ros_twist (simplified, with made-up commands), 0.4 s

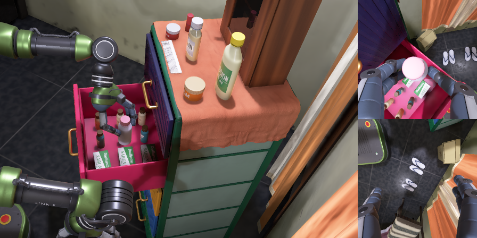R 600 -221 945, 0 0 -100, 100 0 0, 126, tips 0 -75 146, 12 74 147, -12 74 147. L 665 122 983, 47 -28 -84, -66 -75 -12, 34, tips 0 26 145, 12 -26 146, -12 -25 146. Camera 714 -589 1912, 10 63 -77, 99 -2 11

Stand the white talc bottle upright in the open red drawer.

right_twist: {linear: {x: 0.000, y: 0.000, z: 0.000}, angular: {x: 0.00, y: 0.00, z: 0.00}}
right_gripper: {position: 0.126}
right_thumb: {thumb_x: 0.000, thumb_y: 0.000, thumb_z: 0.000}
right_index: {index_x: 0.000, index_y: 0.000, index_z: 0.000}
right_middle: {middle_x: 0.000, middle_y: 0.000, middle_z: 0.000}
left_twist: {linear: {x: -0.013, y: -0.011, z: -0.151}, angular: {x: 0.00, y: 0.00, z: -0.11}}
left_gripper: {position: 0.019}
left_thumb: {thumb_x: 0.000, thumb_y: 0.000, thumb_z: 0.000}
left_index: {index_x: 0.000, index_y: 0.000, index_z: 0.000}
left_middle: {middle_x: 0.000, middle_y: 0.000, middle_z: 0.000}
